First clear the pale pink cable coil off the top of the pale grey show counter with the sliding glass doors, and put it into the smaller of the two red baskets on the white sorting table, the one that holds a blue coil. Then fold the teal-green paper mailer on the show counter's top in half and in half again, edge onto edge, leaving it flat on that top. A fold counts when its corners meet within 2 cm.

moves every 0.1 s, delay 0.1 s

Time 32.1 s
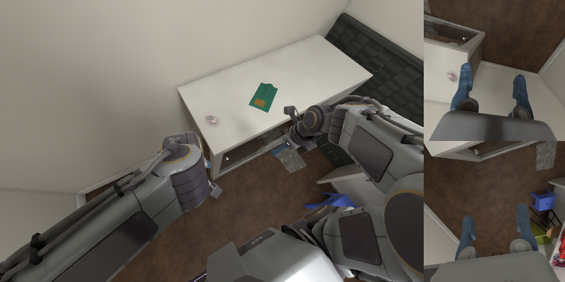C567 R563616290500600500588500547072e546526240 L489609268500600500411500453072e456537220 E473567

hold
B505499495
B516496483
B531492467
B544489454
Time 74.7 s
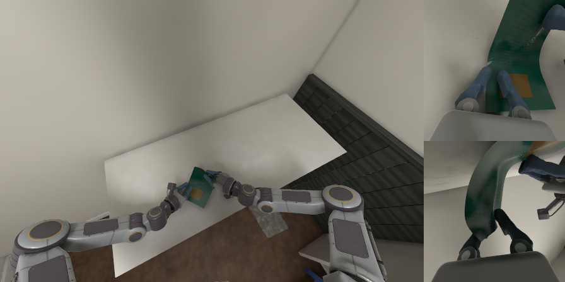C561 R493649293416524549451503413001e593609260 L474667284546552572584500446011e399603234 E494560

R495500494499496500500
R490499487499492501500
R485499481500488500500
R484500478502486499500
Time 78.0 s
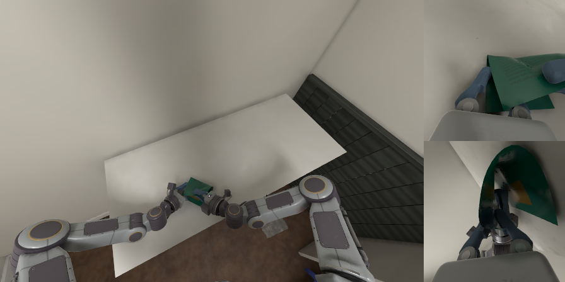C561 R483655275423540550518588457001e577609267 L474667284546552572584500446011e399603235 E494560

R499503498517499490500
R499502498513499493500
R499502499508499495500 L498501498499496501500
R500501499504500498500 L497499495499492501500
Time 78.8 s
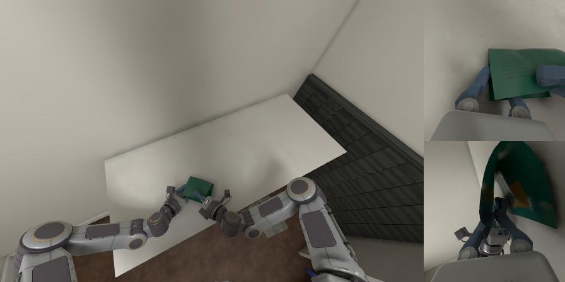C561 R482656274427538557529593477001e572613267 L473666280538553576589500455011e399605233 E494560

L496508487
hold
hold
hold
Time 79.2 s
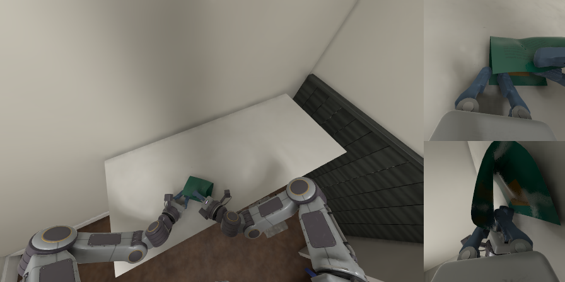C561 R482656274427537557529593477001e572613267 L471667275535552578591500459011e399610231 E494560

hold
hold
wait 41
R500505498
R501510496500501500500
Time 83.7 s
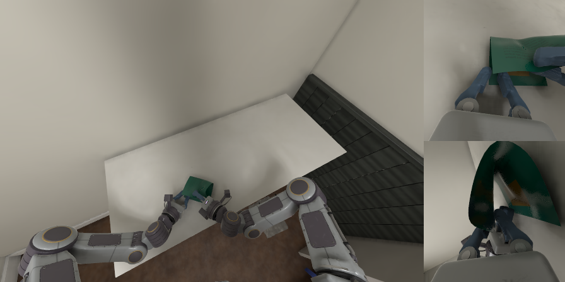C560 R482656274427537557529593477001e572613267 L471667275535552578591499459011e399610231 E494560

R501513495499501499500
R501514495
R501514496498501498500
R501513496
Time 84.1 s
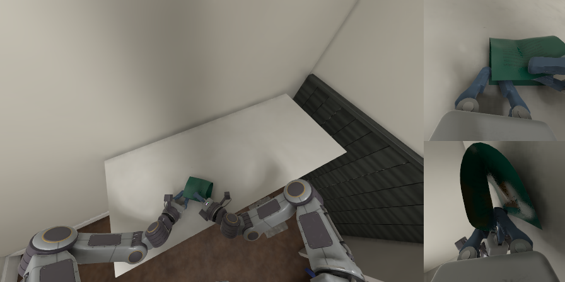C560 R483660273428538558530592476001e571615266 L471667275535552578591499459011e399610231 E494560

R501510497498500498500
R501505498499500499500
hold
hold
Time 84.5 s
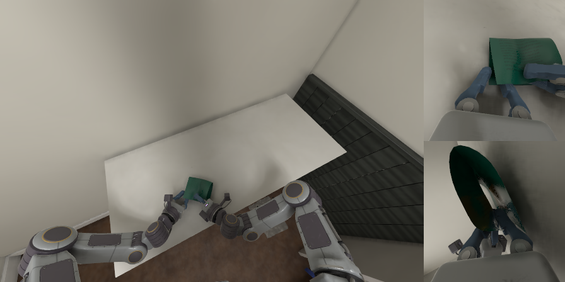C560 R483663272429541557532591474001e570617265 L471667275535552578591499459011e399610231 E494560

hold
hold
hold
hold
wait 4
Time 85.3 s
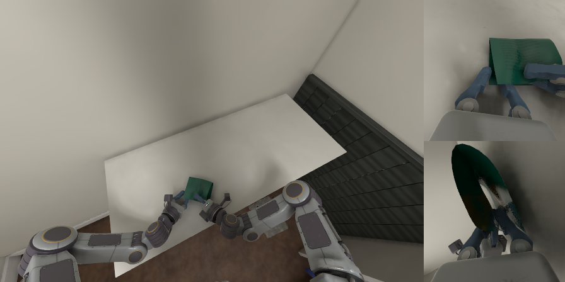C560 R483663272429541557532591474001e571617265 L471667275535552578591499459011e399610231 E494560

hold
hold
hold
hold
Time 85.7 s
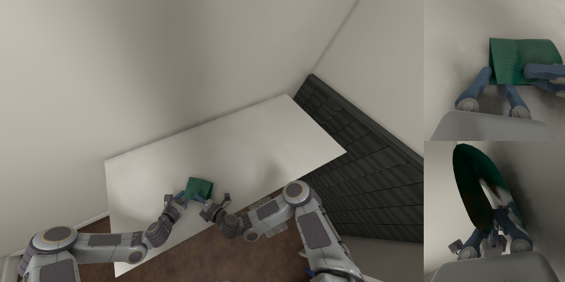C560 R483663272429541557532591474001e571617265 L471667275535552578591499459011e399610231 E494560

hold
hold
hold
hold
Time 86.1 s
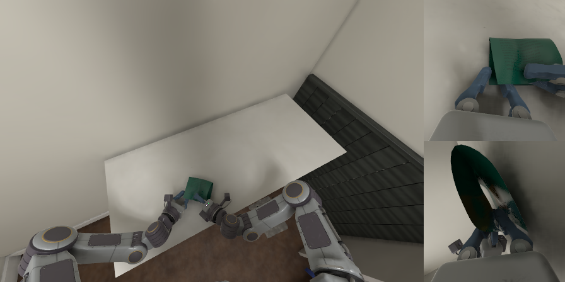C560 R483663272429541557532591474001e571617265 L471667275535552578591499459011e399610231 E494560

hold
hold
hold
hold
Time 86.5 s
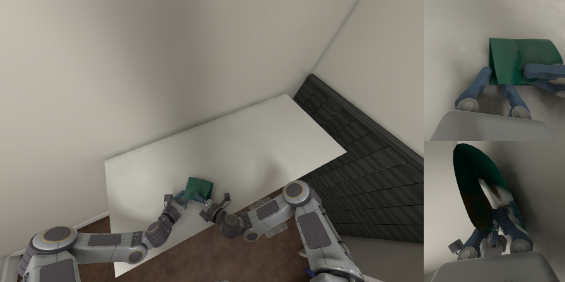C560 R483663272429541557531591474001e571617265 L471667275535552578591499459011e399610231 E494560

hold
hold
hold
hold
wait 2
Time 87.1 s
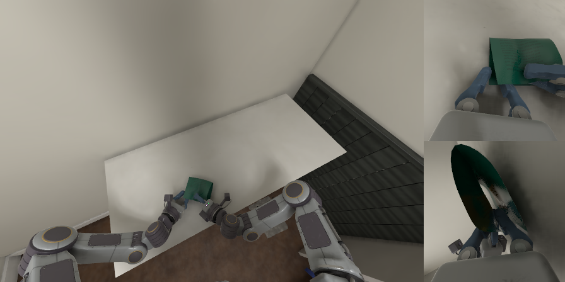C560 R483663272429541557531591474001e571617265 L471667275535552578591499459011e399610231 E494560

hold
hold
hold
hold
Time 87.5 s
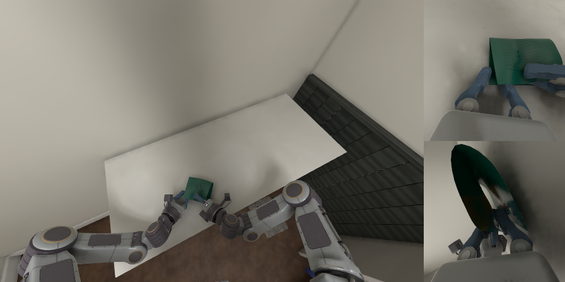C560 R483663272429541557531591474001e571617265 L471667275535552578591499459011e399610231 E494560

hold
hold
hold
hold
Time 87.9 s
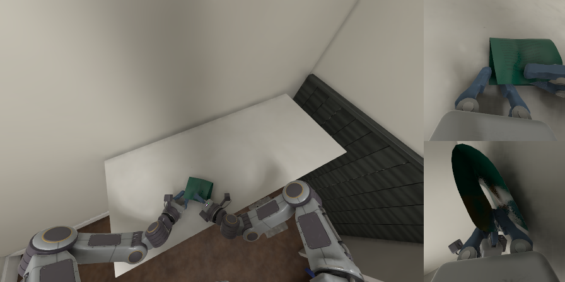C560 R483663272429541557532591474001e571617265 L471667275535552578591499459011e399610231 E494560

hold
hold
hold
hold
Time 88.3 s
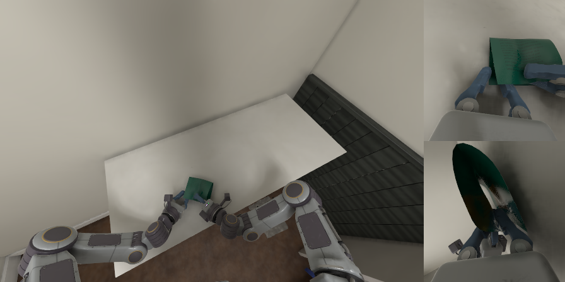C560 R483663272429541557531591474001e571617265 L471667275535552578591499459011e399610231 E494560

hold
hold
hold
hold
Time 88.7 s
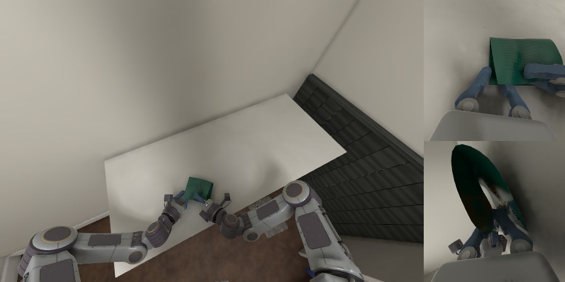C560 R483663272429541557532591474001e571617265 L471667275535552578591499459011e399610231 E494560

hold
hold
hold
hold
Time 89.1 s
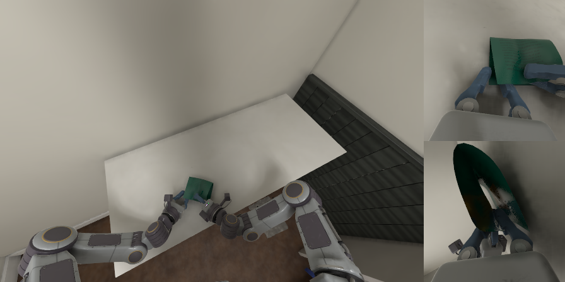C560 R483663272429541557531591474001e571617265 L471667275535552578591499459011e399610231 E494560

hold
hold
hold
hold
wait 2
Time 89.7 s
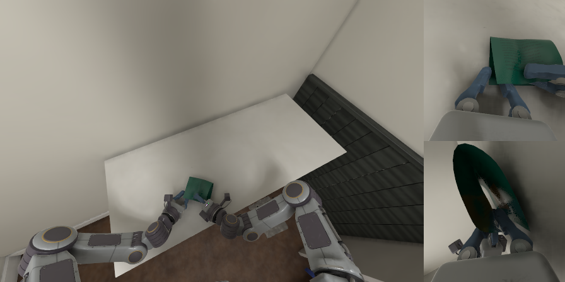C560 R483663272429541557531591474001e571617265 L471667275535552578591499459011e399610231 E494560

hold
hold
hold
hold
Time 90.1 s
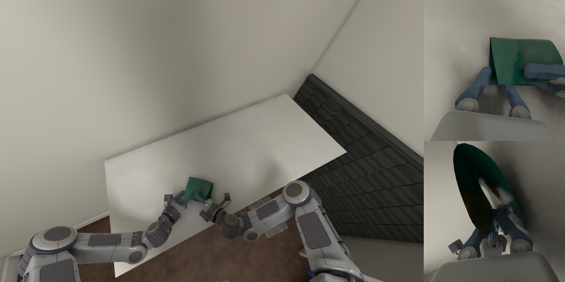C560 R483663272429541557532591474001e571617265 L471667275535552578591499459011e399610231 E494560

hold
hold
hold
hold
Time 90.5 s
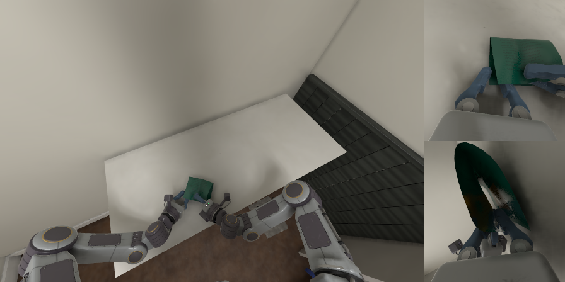C560 R483663272429541557532591474001e571617265 L471667275535552578591499459011e399610231 E494560

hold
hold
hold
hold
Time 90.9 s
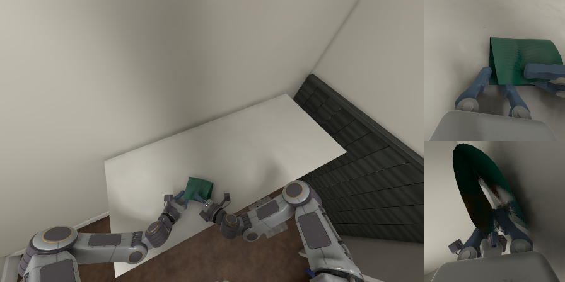C560 R483663272429541557532591474001e571617265 L471667275535552578591499459011e399610231 E494560

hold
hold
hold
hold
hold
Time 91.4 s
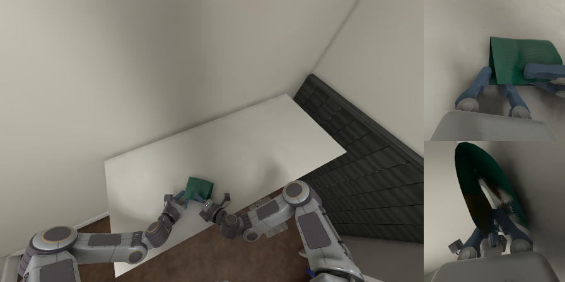C560 R483663272429541557532591474001e571617265 L471667275535552578591499459011e399610231 E494560

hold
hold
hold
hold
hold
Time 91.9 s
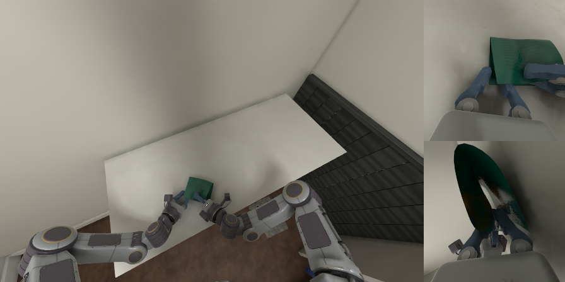C560 R483663272429541557532591474001e571617265 L471667275535552578591499459011e399610231 E494560

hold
R499505499499500499500
R499509500
R499510500499500499500
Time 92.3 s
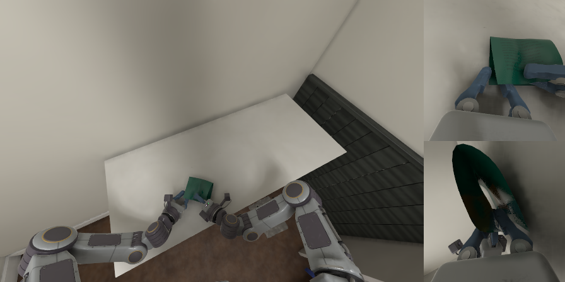C560 R483664272429541557532591474001e570617265 L471667275535552578591499459011e399610231 E494560

R500508499 L500503498
L499501496
L496499493
L490497487e489499486
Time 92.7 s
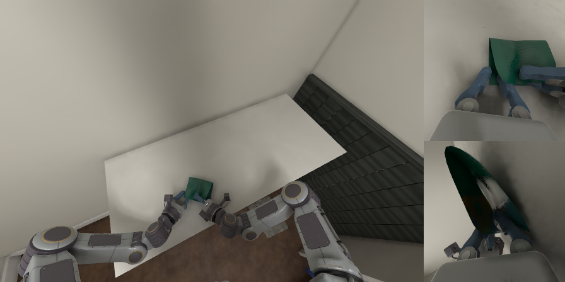C560 R483666272429542557532591473001e570618265 L471667275535552578591500459011e399610231 E494560

L483494484499502501505
L481486491497507502500
L484478502494513503510
L494474512487515505500
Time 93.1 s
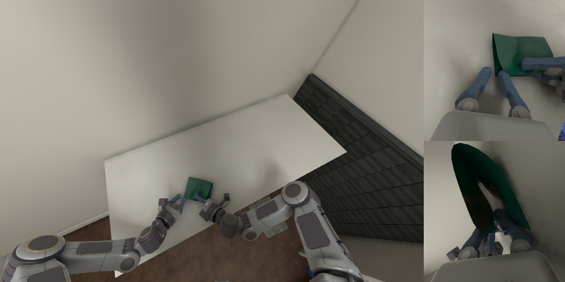C561 R483666272429542557532591474001e570617265 L467664271537554576590500456012e394606225 E494560

L502476517479511509506
L512483519472502513500
L518490520469493517500
L524494521469487519500
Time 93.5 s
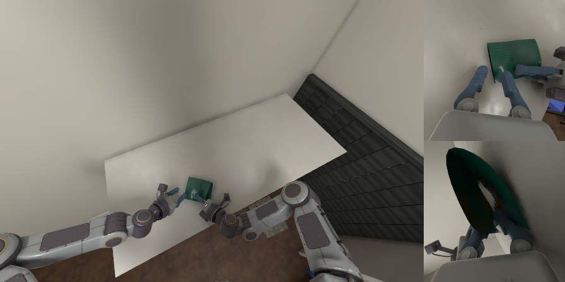C561 R483666272429542557532591474001e570617265 L468657275543570557583495444024e394585230 E494560

L528495520469485519504
L530495518470485519500
L530495515472485517500
L528495512475487515500
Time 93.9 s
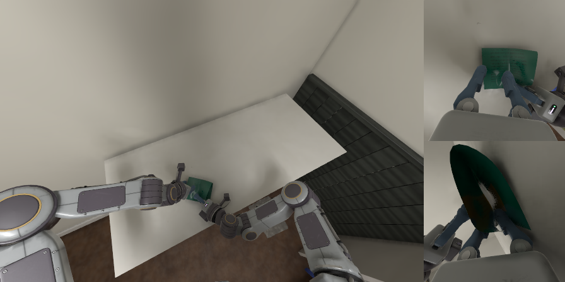C561 R483666272429542557532591474001e570617265 L477656282520593531591494458028e421568251 E494560

L525496509479490512500
L520497506483493509500
L514498504488495506503
L508499502493497503500
